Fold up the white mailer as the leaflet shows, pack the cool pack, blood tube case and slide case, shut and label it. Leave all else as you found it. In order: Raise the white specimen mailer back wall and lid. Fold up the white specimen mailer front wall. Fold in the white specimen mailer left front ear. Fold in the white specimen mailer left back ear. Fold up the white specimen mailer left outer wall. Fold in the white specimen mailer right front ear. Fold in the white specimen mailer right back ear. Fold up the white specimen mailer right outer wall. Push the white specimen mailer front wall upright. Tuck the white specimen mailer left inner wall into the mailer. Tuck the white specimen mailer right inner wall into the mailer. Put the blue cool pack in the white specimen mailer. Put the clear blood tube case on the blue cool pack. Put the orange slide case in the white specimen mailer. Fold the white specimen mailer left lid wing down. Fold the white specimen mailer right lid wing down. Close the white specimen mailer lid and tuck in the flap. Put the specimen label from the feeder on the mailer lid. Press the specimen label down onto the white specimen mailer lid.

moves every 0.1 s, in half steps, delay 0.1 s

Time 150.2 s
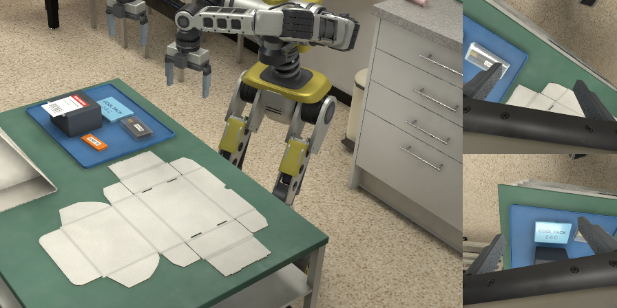C534 R431724735500600500585500448110e427695802 L480734677500600500586500448110e549672656

hold
B500500502
B500500508
B500500517
B500500526
B500500534
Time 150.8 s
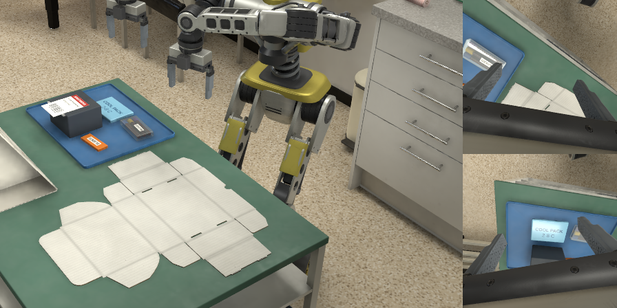C534 R431724731500600500587500451110e426695799 L482734675500600500587500451110e551672656

R501500497 L502500499 B500500541
B500500548
B500500555
B500500561
B500500566
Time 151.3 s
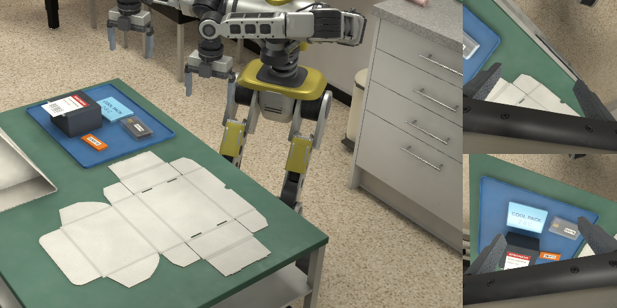C534 R437724710500600500595500467110e419694778 L497734664500600500595500468110e567672658

L502500499 B500500571
B500500575
B500500578
B500500580
B500500582
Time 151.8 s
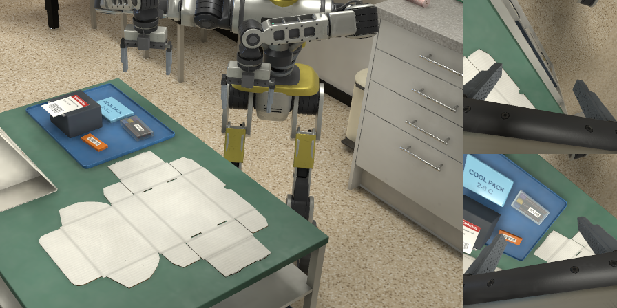C534 R453724681500600500600500495110e417694742 L524734653500600500600500495110e592672666

B500500582
R502500499 B500500581
B500500580
R500500500 B500500578
B500500575
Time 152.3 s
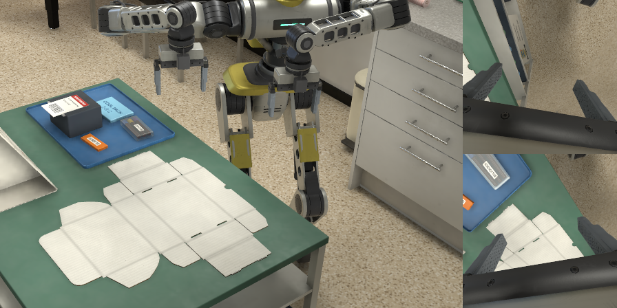C534 R479724655500600500597500526110e426694703 L555734651500600500597500526110e616672684

B500500571
B500500566
B500500561
B500500555
R498500501 B500500548
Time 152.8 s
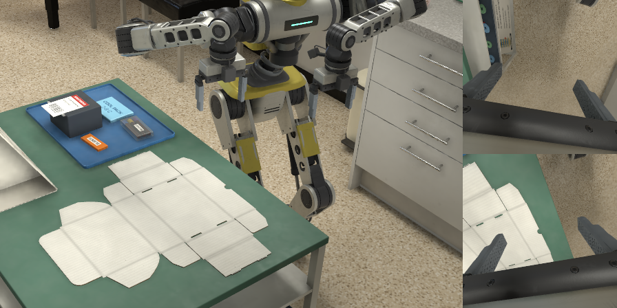C534 R506724641500600500587500549110e443694673 L580734656500600500587500550110e631672704

L499500498 B500500541
B500500533
B500500525
L498500501 B500500517
R498500501 L497500499 B500500509
